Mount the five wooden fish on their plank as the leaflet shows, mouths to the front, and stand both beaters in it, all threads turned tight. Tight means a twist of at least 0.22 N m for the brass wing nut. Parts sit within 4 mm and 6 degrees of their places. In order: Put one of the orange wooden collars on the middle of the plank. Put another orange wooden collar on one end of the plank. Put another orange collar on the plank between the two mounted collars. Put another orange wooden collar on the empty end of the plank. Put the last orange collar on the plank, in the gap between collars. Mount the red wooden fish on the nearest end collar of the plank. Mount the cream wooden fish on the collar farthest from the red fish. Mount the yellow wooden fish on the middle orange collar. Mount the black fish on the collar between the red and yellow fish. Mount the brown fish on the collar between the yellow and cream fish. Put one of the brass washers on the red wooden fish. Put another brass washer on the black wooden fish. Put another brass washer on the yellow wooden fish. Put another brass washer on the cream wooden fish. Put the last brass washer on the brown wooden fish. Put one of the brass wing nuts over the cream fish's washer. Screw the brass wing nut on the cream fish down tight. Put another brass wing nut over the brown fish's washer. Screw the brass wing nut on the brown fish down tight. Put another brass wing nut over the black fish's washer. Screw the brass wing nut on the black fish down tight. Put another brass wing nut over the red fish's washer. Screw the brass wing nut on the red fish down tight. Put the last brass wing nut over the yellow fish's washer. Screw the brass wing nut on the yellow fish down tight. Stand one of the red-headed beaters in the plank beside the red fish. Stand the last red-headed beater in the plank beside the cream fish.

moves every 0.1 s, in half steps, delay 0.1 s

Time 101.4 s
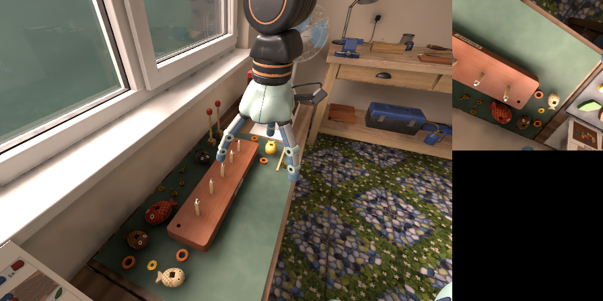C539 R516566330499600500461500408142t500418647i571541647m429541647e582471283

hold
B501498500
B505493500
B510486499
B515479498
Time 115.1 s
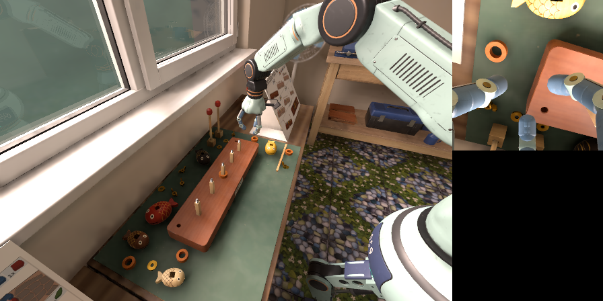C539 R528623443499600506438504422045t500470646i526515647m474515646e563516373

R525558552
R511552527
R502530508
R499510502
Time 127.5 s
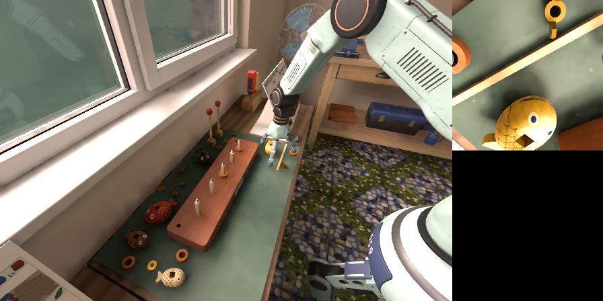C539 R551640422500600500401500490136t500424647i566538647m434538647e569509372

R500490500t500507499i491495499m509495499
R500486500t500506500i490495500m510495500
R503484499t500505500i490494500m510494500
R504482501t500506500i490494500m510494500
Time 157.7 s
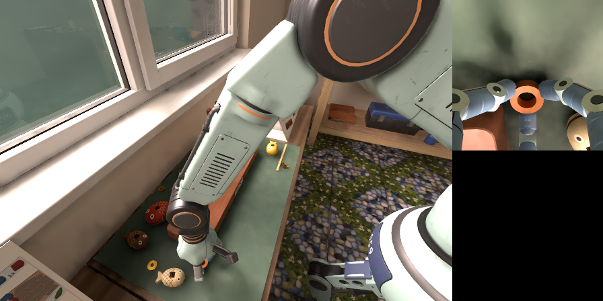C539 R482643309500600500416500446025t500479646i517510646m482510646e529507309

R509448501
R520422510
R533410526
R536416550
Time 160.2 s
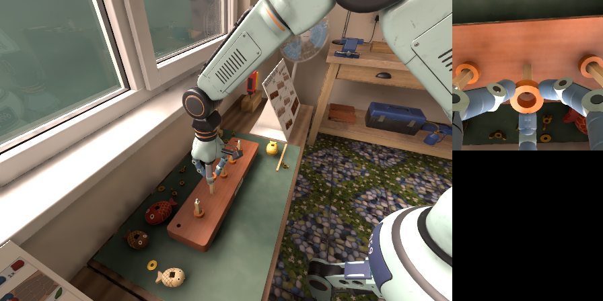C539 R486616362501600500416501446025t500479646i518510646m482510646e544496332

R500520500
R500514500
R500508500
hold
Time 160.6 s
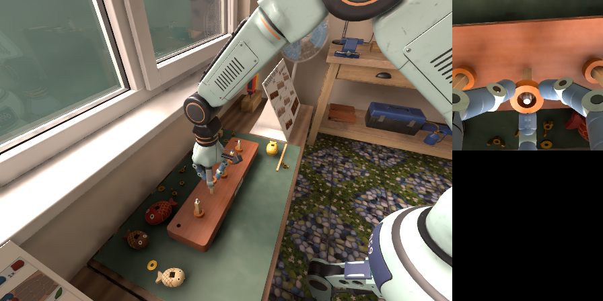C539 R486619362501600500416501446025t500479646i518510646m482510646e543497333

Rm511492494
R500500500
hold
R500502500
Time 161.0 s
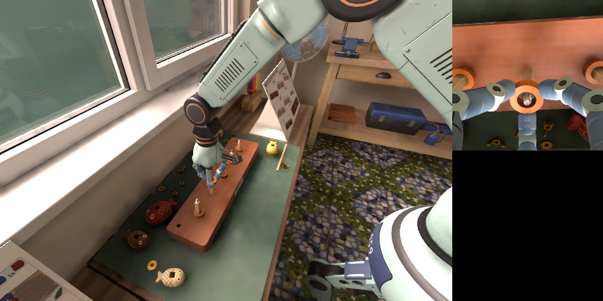C539 R486619362501600500416501446025t500479646i517510646m482510646e543497333

R500516500
R500530500
R500538500
R500542500
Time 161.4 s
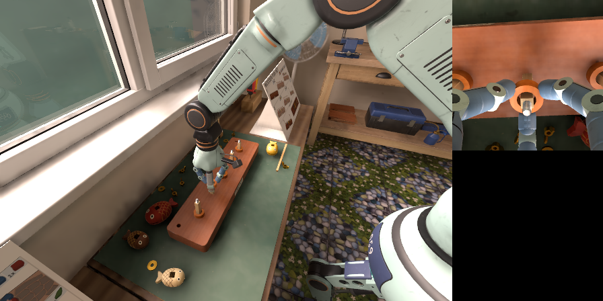C539 R486625362501600500416501446025t500479646i517510646m482510646e540501334

R500540500
R500536500t500508496i492493495m508494496
R501522498t500503499i497498499m503498499
Rt500499500i501501500m499501500
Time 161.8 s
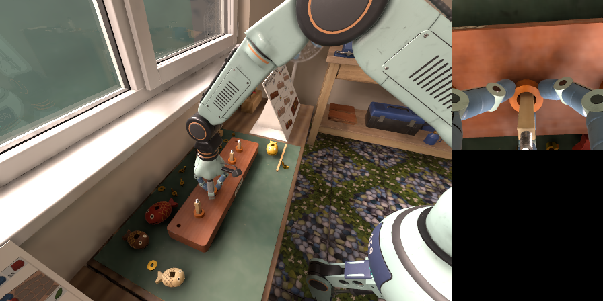C539 R486632362501600500416501446026t500478646i518509646m482510646e538505335

R500500500t500497500i503502500m497502500
Rt500495500i504503500m496503500
Rt500494500i507504500m494504500
Rt500496500i507504501
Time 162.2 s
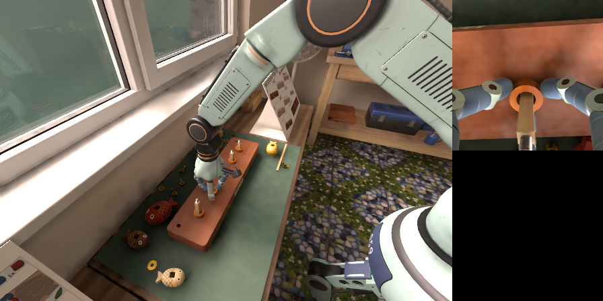C539 R486632362501600500416501446035t500473646i521512646m479512646e538505335

Ri506504501m496503501
Ri505503501m497502501
Rm499501501
hold
hold
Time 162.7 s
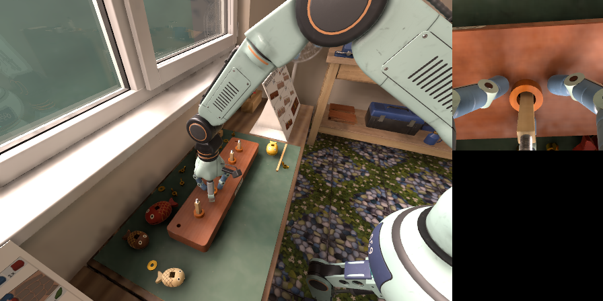C539 R486632362501600500416501446042t500471646i526515646m476514646e538505335

R500478500500506500500t500499500i502502500m498501500
R498452499500516500500
R491424496500532500500i499500500m499500500
R478410493500548500500t500493500i504502500m494503500
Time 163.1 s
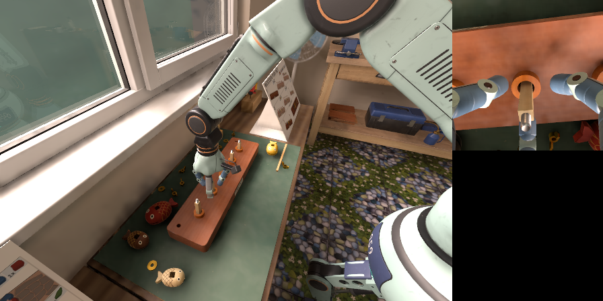C539 R485622361501600500410501457046t500470646i528517647m474515646e541499333

R458420487500552500500t500481500i514507500m484509500
R438446478500550500500t500481500i515508500m484509500
R419480471500552500500t500487500m488507500
R407508468500554500500
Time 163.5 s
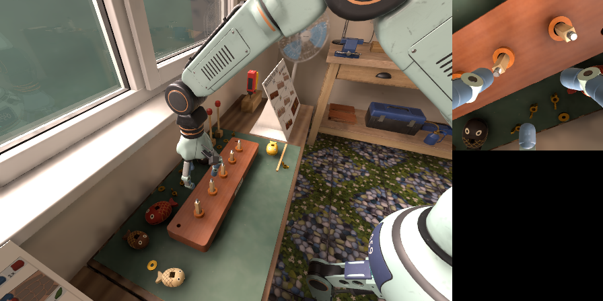C539 R473610357500600500400500496079t500452647i541523647m459523647e539499329

R405530466500556500500
R407544468502556501500
R412554471501556503500
R419558471501554503500
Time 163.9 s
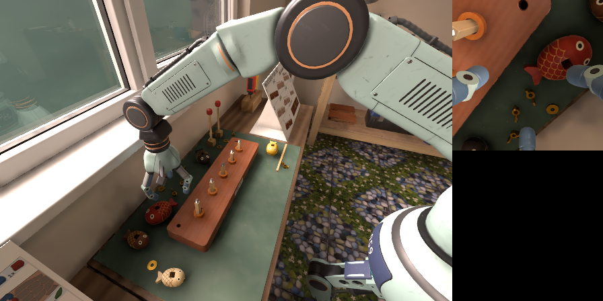C539 R452618349501600500407501538082t500451647i543524647m458524647e527519327

R438554478501542503500
R461544486501528503500
R482526495499514502500
R494508498499504502500
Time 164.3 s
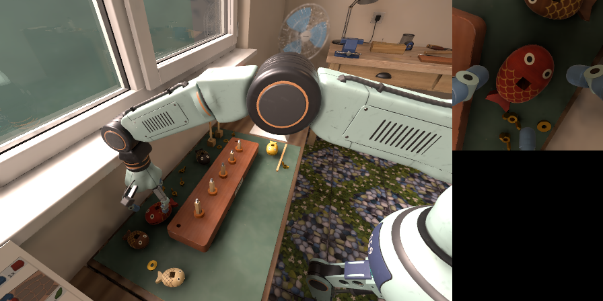C539 R443627346501600500419501558082t500451647i543524647m458524647e521535325

hold
hold
hold
R501522498
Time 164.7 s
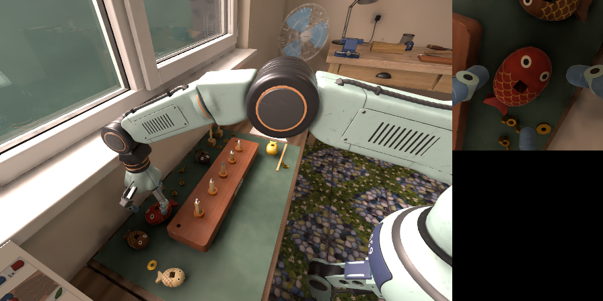C539 R443627346500600500419501558082t500451647i543524647m458524647e521535325

R502544497502498501500t500505500i496498500m504498500
R502552497
R501548498t500505500i496498500m504498500
R500530500t500505500i496498500m504498500
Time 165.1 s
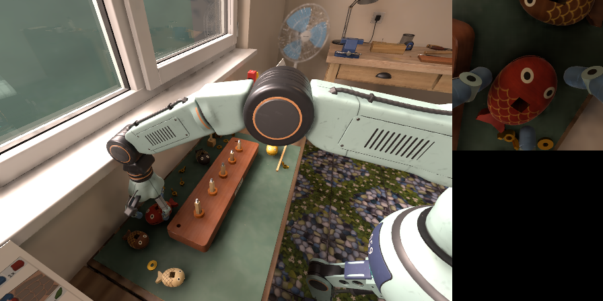C539 R443637345500600500418500558074t500455647i540523647m461523647e520540325

Rt500505500i496498500m504498500
Rt500505500i496497500m504498500
Rt500505500i496497500m504497500
Rt500501500i496497500m504497500
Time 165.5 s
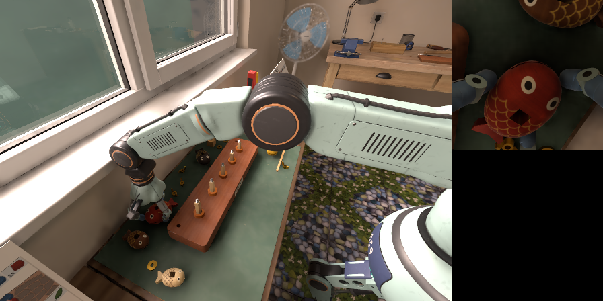C539 R443639345500600500418500558064t500460647i535520647m465520647e520541325

Rt500502500i499499500m501499500
Rt500506499i494497499m506496499
Rt500511497i489494497m511493497
Rt500512497i486492496m514492496
Rm514492496
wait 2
R502476501499486502500m513491496
R503450499499468502500
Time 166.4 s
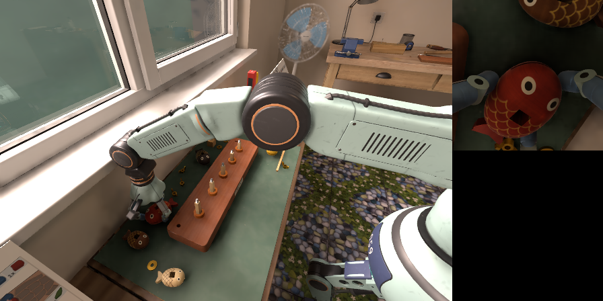C539 R443637345499600500416500554062t500461647i534520646m466521646e520539325

R508430498500444500500
R517424497501420498500
R529424495500410500500
R543430492500410500500
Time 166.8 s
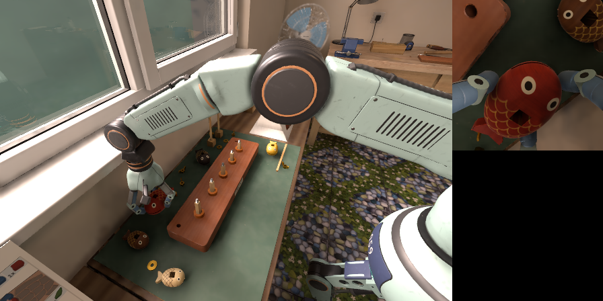C539 R447621345499600500400499502062t500461647i534520646m466521646e525523325

R556440491501410498500
R563450488499408497500i488491497m512490497
R568460487499410497500
R574468489501410498500
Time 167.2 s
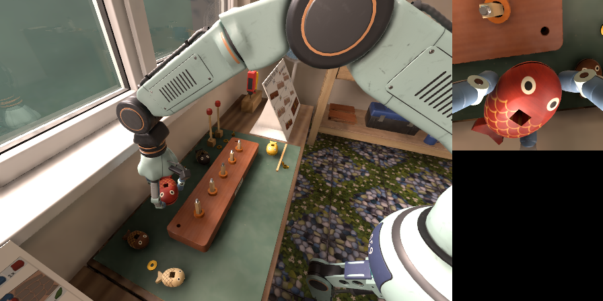C539 R460610342499600500421499438062t500461647i534520646m466520646e534504323

R577476488501408498500
R575484487499412497500
R560498489499434497500
R540508493500456500500
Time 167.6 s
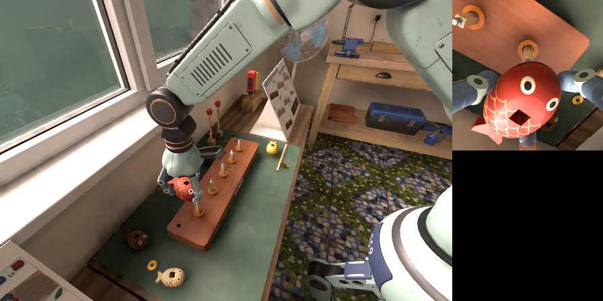C539 R476607340499600500472500404062t500461647i534519646m466520646e543492321

R519506496500478500500
R506502499499494497500
R500500500
hold
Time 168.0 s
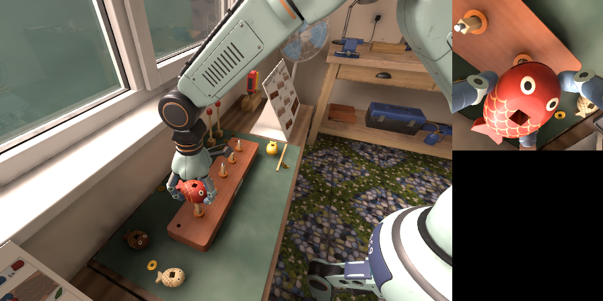C539 R478608339499600500482500402062t500461647i534519646m466520646e544491321

hold
R500504500
R501510503
R501518503
R500522500
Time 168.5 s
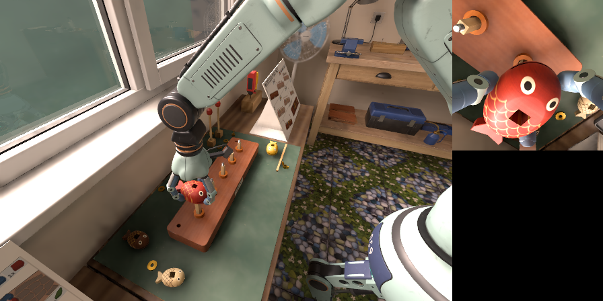C539 R478609340500600500481500402062t500461647i534519646m466520646e543492322

R500522500
R500518500i489491496m511490496
R500512500
R500508500
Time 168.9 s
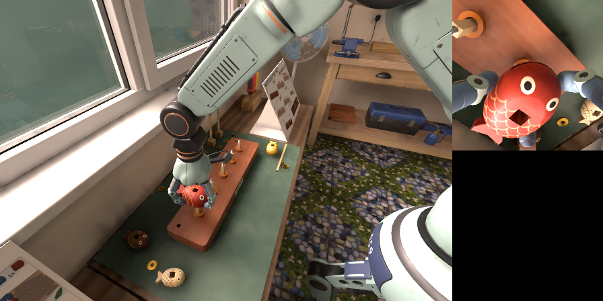C539 R478614340500600500481500402062t500461647i533519646m466520646e541494322

hold
hold
hold
R500512500i490491497m511491497
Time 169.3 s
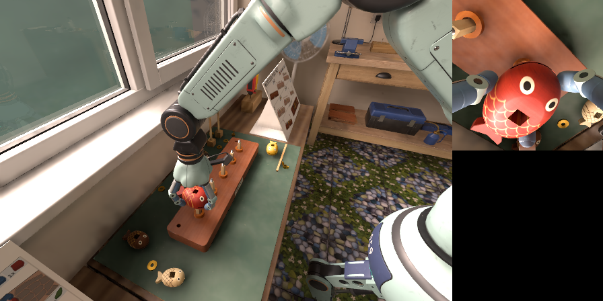C539 R478615340500600500481500402062t500461647i533519646m466519646e541494322

R500526500
R500534500
R500536500
R500534500
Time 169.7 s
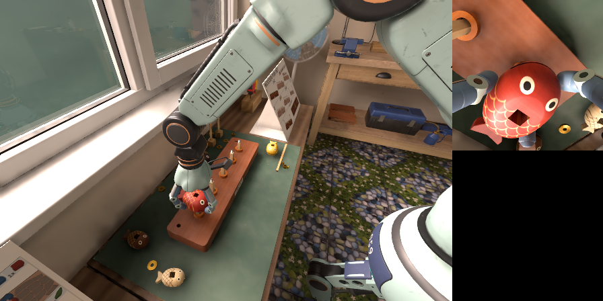C539 R478620340500600500481500402062t500461647i533519646m466519646e538498323

R500530500t500509498i493493498m508493498
R500518500t500503500i497498500m503498500
Rt500499500i501501500m499501500
R502502501t500497500i502502500m497501500
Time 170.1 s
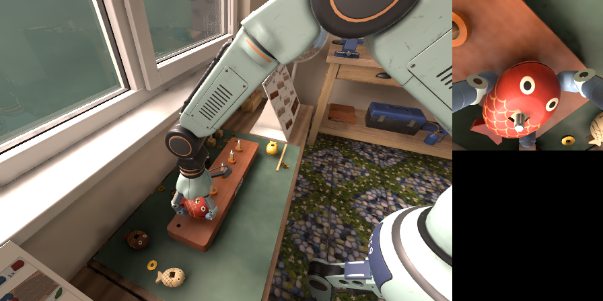C539 R478625340500600500481500402064t500460647i534519646m465520646e537500323

Rt500495500i504502500m495502500
Rt500494500i505503500m495502500
Rt500496500i504502500m496502500
Rm499501500
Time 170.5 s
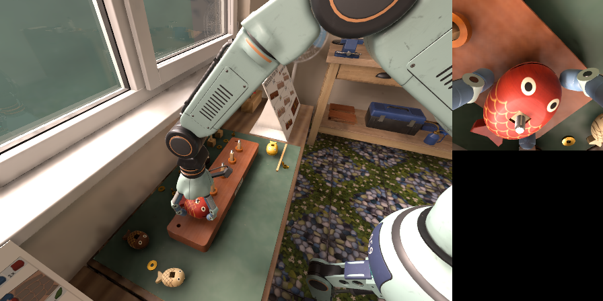C539 R478626340499600500481500402074t500454647i538522646m461522646e537500324

hold
hold
R505476496
R510454488
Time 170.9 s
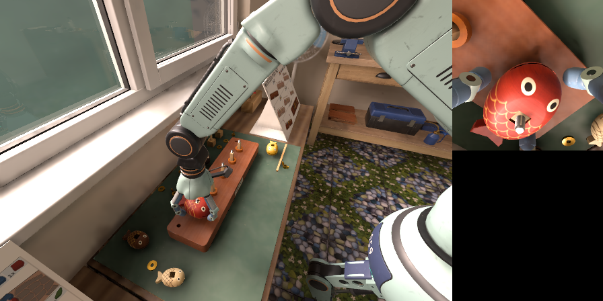C539 R479624339500600500481500402076t500454647i539523646m460523646e538499323

R516448465500498500500
R519456438500496500500t500505500i496498500m504498500
R508478415500488500500
R494502400500478500500t500505500i496498500m504498500
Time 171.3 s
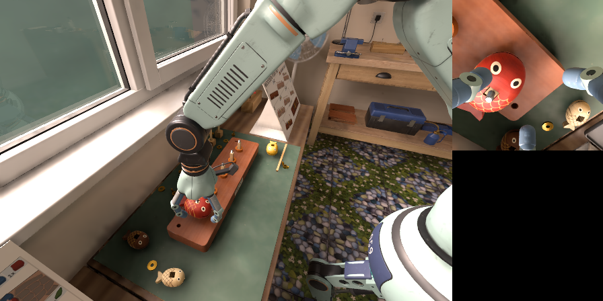C539 R482615327499600500486500401070t500457647i537522646m462522646e543491316

R479524398500474500500t500505500i496498500m504498500
R465536403498474499500t500502500i498499500m502499500
R450544415498472499500t500506499i493496499m507496499
R442546428498474499500t500503500i498498500m503498500
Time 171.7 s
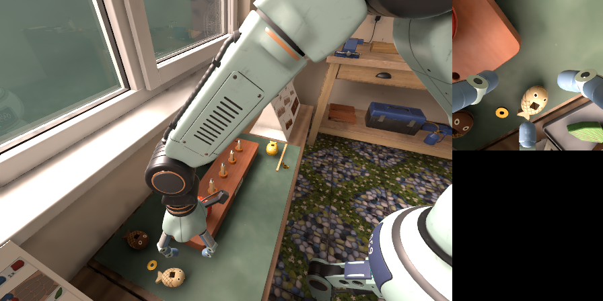C539 R474622306500600500506500400062t500461647i534520646m466520646e536497307

R442542453500480500500t500507499i493496499m507496499
R454534479499486502500t500499500i501501500m499501500
R476518494
R493506500i503502501m497502501
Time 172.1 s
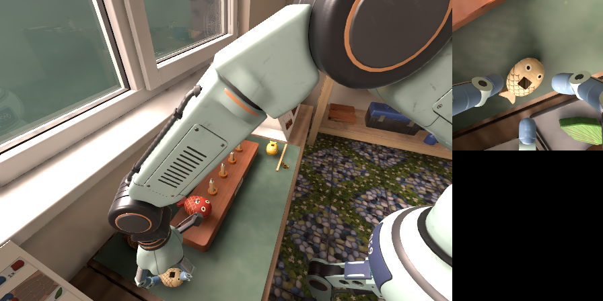C539 R465629299500600500517500401056t500464646i531518646m469518646e529507303

hold
R500500500500500500500
hold
hold
R503522502
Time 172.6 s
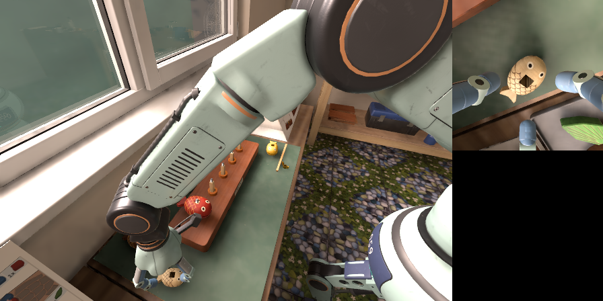C539 R465629299500600500517500401060t500463646i533519647m467519647e529508303

R508542503t500504500i496497500m505497500
R506552502
R503548499t500504500i496497500
R500528500t500504500i496497500m505497500
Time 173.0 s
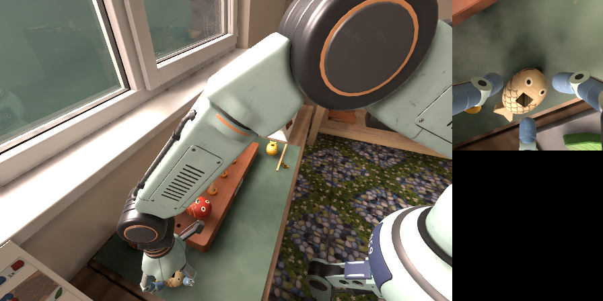C539 R466639299500600500517500401051t500466646i529517647m471517647e525513303

R500510500t500504500i496498500m505497500
Rt500504500i496498500m505497500
Rt500504500i495498500m505497500
Rt500499500i495497500m501499500
Rt500502499i496498498m504497498
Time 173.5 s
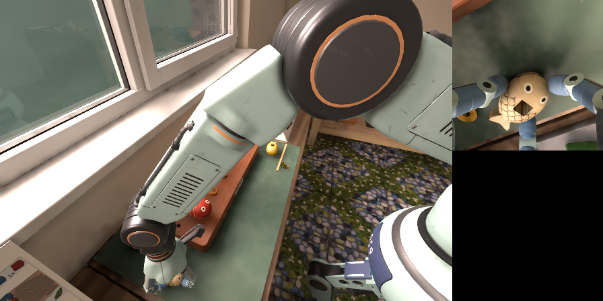C539 R466640299500600500517500401043t500470647i525515647m476514647e525514303

Rt500507498i492495497m509494496
Rt500512496i489493495m514492494
Rt500512496
Rm511492495
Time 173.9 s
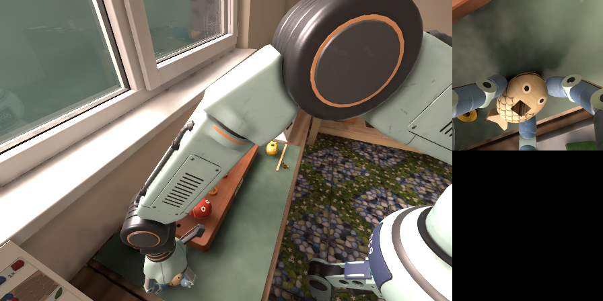C539 R466640299500600500517500401039t500470646i523514646m478514646e525514303

Ri490493495
Rm510491495
hold
hold
